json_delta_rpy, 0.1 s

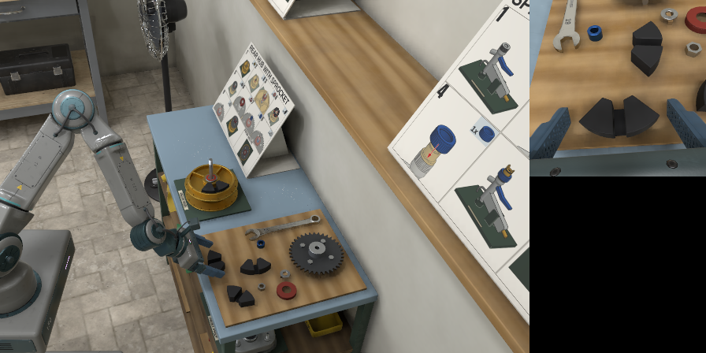R 579 112 871, 70 23 -67, 32 -95 0, 103. Base. Camera 639 -905 2067, 5 75 -66, 100 -3 4

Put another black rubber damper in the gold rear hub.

{"arm": {"position": {"x": -0.1, "y": -1.0, "z": -0.2}, "rotation": {"roll": 0.0, "pitch": 0.0, "yaw": -0.2}, "grip": 0.57}}
